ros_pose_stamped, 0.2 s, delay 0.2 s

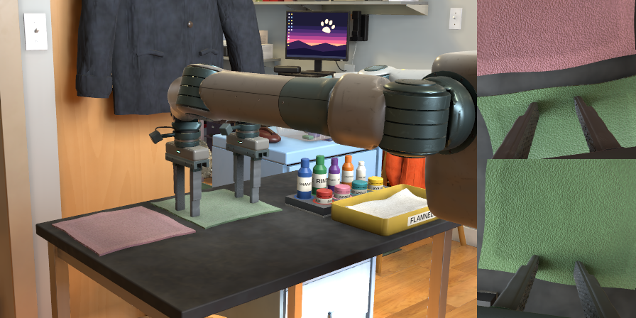R 779 -27 778, 0 0 -100, 100 -3 0, 55. L 784 168 777, 0 0 -100, 100 -2 0, 56. Base. Camera -535 1108 1274, 75 -63 -22, -64 -77 1
right_pose: {position: {x: 0.7790, y: -0.0266, z: 0.7784}, orientation: {x: 0.717, y: 0.697, z: 0.001, w: 0.001}}
right_gripper: {position: 0.0548}
left_pose: {position: {x: 0.7843, y: 0.1675, z: 0.7771}, orientation: {x: 0.715, y: 0.699, z: -0.001, w: 0.001}}
left_gripper: {position: 0.0557}
base: {forward: 0.0000, left: 0.0000, turn_left: 0.000}

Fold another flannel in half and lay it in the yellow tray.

right_pose: {position: {x: 0.7791, y: -0.0260, z: 0.7735}, orientation: {x: 0.717, y: 0.697, z: 0.002, w: 0.001}}
left_pose: {position: {x: 0.7842, y: 0.1677, z: 0.7729}, orientation: {x: 0.715, y: 0.699, z: 0.000, w: 0.000}}
base: {forward: -0.0001, left: 0.0000, turn_left: 0.000}
